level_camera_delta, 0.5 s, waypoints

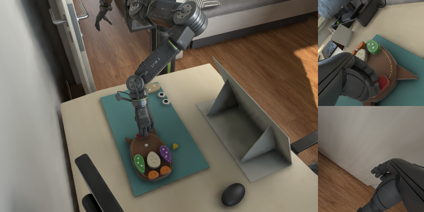R -383 885 1573, 27 96 8, -90 28 -34, 81, tips 13 -10 103, 18 89 104, 3 90 105, -11 90 102, -24 88 86. L -64 770 558, 1 100 -2, -27 2 96, 6, tips 12 -30 104, 20 -50 105, 5 -47 104, -8 -34 54, -18 -33 49. Base. Camera 1571, 0 74 67, 100 0 0

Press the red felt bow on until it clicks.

R500499499500500500500 L500505501502500501494t501494499i500501500m500498500r500500497l500499497 B501500500
